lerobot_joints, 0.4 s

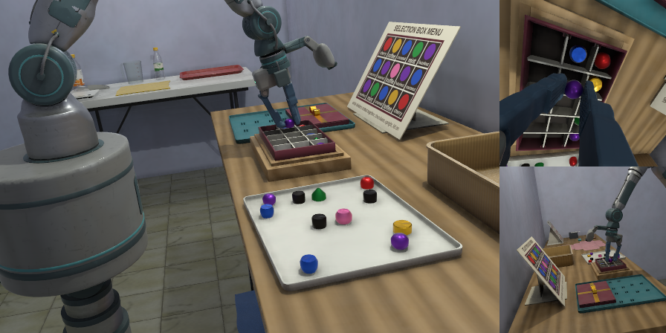R joints 10 31 114 -6 22 104, 572 -102 84, 22 -8 -97, 92 -31 23, 24. Torso joints 157. Base. Camera -7 -1086 376, 39 86 -33, 89 -44 -11
{"j1.pos": 9.7, "j2.pos": 31.0, "j3.pos": 113.7, "j4.pos": -5.7, "j5.pos": 21.9, "j6.pos": 104.1, "grip.pos": 27, "t1.pos": 156.7, "forward.pos": 0.0, "left.pos": 0.0, "turn_left.pos": 0.0}

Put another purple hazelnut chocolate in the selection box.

{"j1.pos": 9.7, "j2.pos": 32.2, "j3.pos": 113.8, "j4.pos": -6.0, "j5.pos": 20.6, "j6.pos": 104.4, "grip.pos": 23, "t1.pos": 156.7, "forward.pos": 0.1, "left.pos": 0.2, "turn_left.pos": 0.0}
